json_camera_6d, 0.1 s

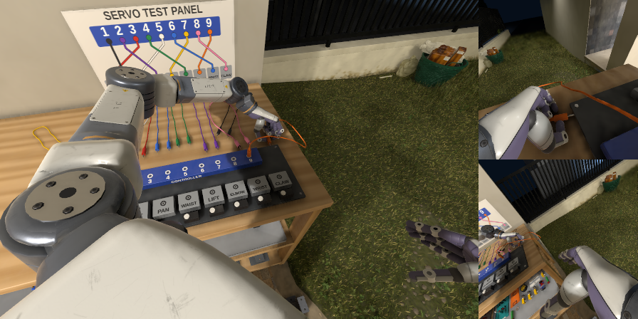R 351 178 399, -76 6 64, 51 -55 66, 96, tips 15 -12 123, 21 106 124, 4 106 125, -13 107 122, -28 104 102. L 113 -67 748, 12 91 39, -96 20 -17, 10, tips 18 -29 106, 18 -65 108, 6 -43 74, -10 -40 66, -21 -39 59. Base. Head 40 50. Camera 527, 0 -64 -77
{"right": {"position": [0.351, 0.178, 0.399], "rotation": [-0.394, -0.831, -0.393, 0.511, -0.553, 0.658], "gripper": 0.096, "thumb": [0.015, -0.012, 0.123], "index": [0.021, 0.106, 0.124], "middle": [0.004, 0.106, 0.125], "ring": [-0.013, 0.107, 0.122], "little": [-0.028, 0.104, 0.102]}, "left": {"position": [0.113, -0.067, 0.748], "rotation": [0.232, 0.354, -0.906, -0.965, 0.203, -0.168], "gripper": 0.010, "thumb": [0.018, -0.029, 0.106], "index": [0.018, -0.065, 0.108], "middle": [0.006, -0.043, 0.074], "ring": [-0.010, -0.040, 0.066], "little": [-0.021, -0.039, 0.059]}, "base": [0.000, 0.000, 0.000], "head": [0.696, 0.874]}

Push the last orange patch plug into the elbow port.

{"right": {"position": [0.351, 0.178, 0.400], "rotation": [-0.394, -0.831, -0.392, 0.511, -0.553, 0.658], "gripper": 0.096, "thumb": [0.015, -0.012, 0.123], "index": [0.021, 0.106, 0.124], "middle": [0.004, 0.106, 0.125], "ring": [-0.013, 0.107, 0.122], "little": [-0.028, 0.104, 0.102]}, "left": {"position": [0.111, -0.067, 0.746], "rotation": [0.111, 0.373, -0.921, -0.992, 0.098, -0.080], "gripper": 0.010, "thumb": [0.017, -0.029, 0.107], "index": [0.018, -0.065, 0.108], "middle": [0.006, -0.044, 0.074], "ring": [-0.010, -0.040, 0.065], "little": [-0.021, -0.039, 0.059]}, "base": [0.000, 0.000, 0.000], "head": [0.694, 0.873]}
